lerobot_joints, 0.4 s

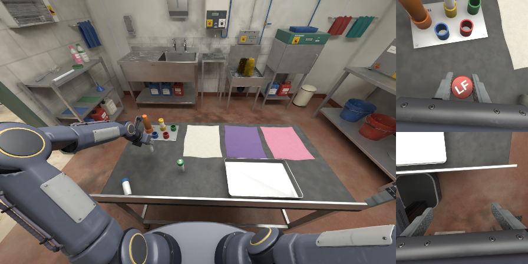R joints 55 -5 -8 87 -10 81 -63, 183 -567 293, 0 0 -100, 0 -100 0, 110. L joints 21 26 14 100 -25 28 -12, 553 284 133, 45 -13 -89, -28 -96 0, 34. Torso joints 512. Base. Head 0 45. Camera 53 0 709, 71 0 -70, 0 -100 0
{"right_j1.pos": 55.2, "right_j2.pos": -5.4, "right_j3.pos": -7.8, "right_j4.pos": 87.0, "right_j5.pos": -9.8, "right_j6.pos": 80.5, "right_j7.pos": -63.0, "right_grip.pos": 100, "left_j1.pos": 21.3, "left_j2.pos": 26.4, "left_j3.pos": 13.6, "left_j4.pos": 100.2, "left_j5.pos": -25.3, "left_j6.pos": 27.7, "left_j7.pos": -12.0, "left_grip.pos": 31, "t1.pos": 512.4, "forward.pos": 0.0, "left.pos": 0.0, "turn_left.pos": 0.0, "pan.pos": 0.0, "tilt.pos": 44.7}

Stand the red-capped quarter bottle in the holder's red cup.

{"right_j1.pos": 55.3, "right_j2.pos": -5.4, "right_j3.pos": -7.8, "right_j4.pos": 87.0, "right_j5.pos": -9.8, "right_j6.pos": 80.5, "right_j7.pos": -63.1, "right_grip.pos": 100, "left_j1.pos": 5.9, "left_j2.pos": 39.4, "left_j3.pos": 4.2, "left_j4.pos": 80.4, "left_j5.pos": -29.4, "left_j6.pos": 33.8, "left_j7.pos": 6.1, "left_grip.pos": 27, "t1.pos": 512.4, "forward.pos": 0.0, "left.pos": 0.0, "turn_left.pos": 0.0, "pan.pos": -0.1, "tilt.pos": 44.7}
